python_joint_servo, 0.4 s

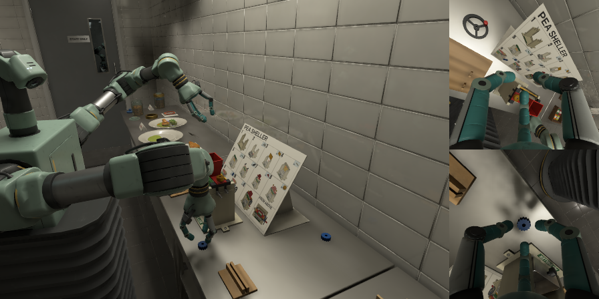R joints 105 16 -117 103 -102 78 116, 463 -45 51, 0 0 -100, -54 84 0, 44, tips 0 -30 146, 26 15 147, -25 16 146. L joints 131 63 -104 109 -113 92 16, 527 331 328, 56 -11 -82, 83 -2 56, 36, tips 0 26 147, 22 -13 147, -22 -13 146. Torso joints 393. Base. Camera 428 -771 618, 14 92 -37, 99 -16 -2
right.servo_j([1.841, 0.285, -2.036, 1.799, -1.775, 1.353, 2.030])
right.gripper.move(0.044)
right.move_thumb(0.000, -0.030, 0.146)
right.move_index(0.026, 0.015, 0.147)
right.move_middle(-0.025, 0.016, 0.146)
left.servo_j([2.285, 1.101, -1.811, 1.897, -1.967, 1.609, 0.278])
left.gripper.move(0.036)
left.move_thumb(0.000, 0.026, 0.147)
left.move_index(0.022, -0.013, 0.147)
left.move_middle(-0.022, -0.013, 0.146)
torso.move(0.393)
base.move(0.000, 0.000, 0.000)

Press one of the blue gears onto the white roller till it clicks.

right.servo_j([1.816, 0.265, -2.066, 1.783, -1.783, 1.310, 2.052])
right.gripper.move(0.043)
right.move_index(0.026, 0.014, 0.146)
right.move_middle(-0.025, 0.016, 0.147)
left.servo_j([2.287, 1.100, -1.810, 1.894, -1.965, 1.611, 0.276])
left.move_thumb(0.000, 0.025, 0.147)
left.move_index(0.023, -0.013, 0.147)
torso.move(0.392)
